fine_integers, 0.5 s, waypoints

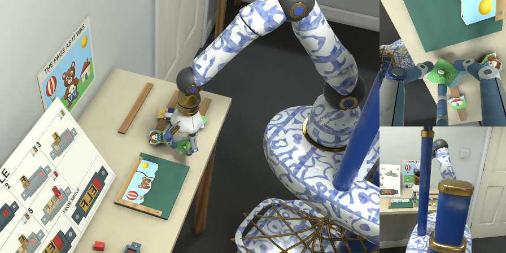R 368 302 57, 1 1 -100, 90 -43 0, 43, tips 0 -27 146, 27 14 147, -28 14 147. Camera -217 1093 1164, 41 -56 -72, -78 -63 5
36760,30195,5687,-26578,-16731,-138,4284,0,-2672,14613,2679,1443,14654,-2756,1444,14667

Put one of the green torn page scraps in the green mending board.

31551,41269,4877,-20894,-23338,-143,2871,0,-2634,14568,2477,1366,14616,-2431,1326,14589
